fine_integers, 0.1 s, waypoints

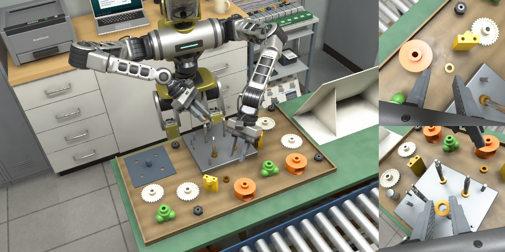R 423 -41 169, 43 54 -72, 78 -62 0, 23. L 614 17 124, 28 -38 -88, -81 -59 -1, 35. Base. Camera 1457 -288 1065, -74 14 -66, 26 96 -9
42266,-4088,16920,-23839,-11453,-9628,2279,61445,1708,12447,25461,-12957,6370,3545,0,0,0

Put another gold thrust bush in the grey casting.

42238,-4070,14448,-23827,-11499,-9587,1219,61448,1748,12460,25349,-13008,6337,3545,-27,6,-4
